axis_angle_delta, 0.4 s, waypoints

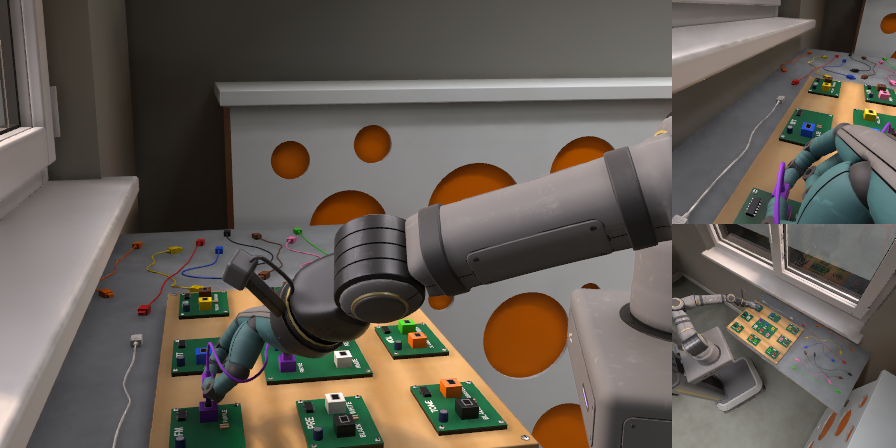R 504 205 850, 61 23 -76, 34 -94 -1, 2, tips 15 30 90, 16 51 91, 5 38 53. Base. Camera 261 772 1133, 21 -95 -22, -98 -21 -1

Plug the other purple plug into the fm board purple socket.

position: -0.2 -0.1 -0.3; gripper: 0.0; thumb: 0.0 0.3 -0.1; index: 0.0 -0.4 -0.1; middle: 0.0 0.0 0.0
